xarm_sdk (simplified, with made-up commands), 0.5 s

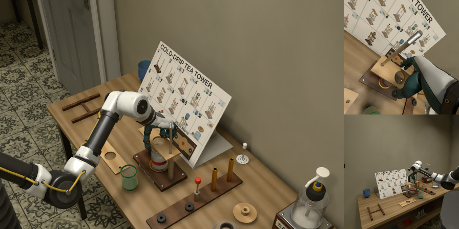R 512 -470 147, -9 -1 -100, 90 -42 -8, 75, tips 15 2 125, 22 92 126, 5 92 125, -10 42 60, -21 40 54. Base. Camera -324 -979 1148, 65 36 -67, 48 -88 0
arm.set_servo_cartesian([512.5, -470.4, 146.7, -175.3, 2.7, 65.2])
arm.set_gripper_position(667)
arm.move_thumb(14.8, 1.8, 124.5)
arm.move_index(22.5, 92.4, 125.6)
arm.move_middle(5.2, 92.0, 125.5)
arm.move_ring(-10.3, 42.2, 60.0)
arm.move_little(-21.4, 39.9, 54.3)
base.move(0.0, 0.0, 0.0)

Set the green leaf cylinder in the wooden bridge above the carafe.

arm.set_servo_cartesian([513.0, -470.2, 153.1, -175.3, 2.7, 65.2])
arm.set_gripper_position(671)
arm.move_thumb(14.9, 1.6, 124.5)
arm.move_index(23.2, 91.9, 125.6)
arm.move_middle(5.3, 92.8, 125.3)
arm.move_ring(-10.2, 40.2, 65.2)
arm.move_little(-21.6, 39.9, 57.1)
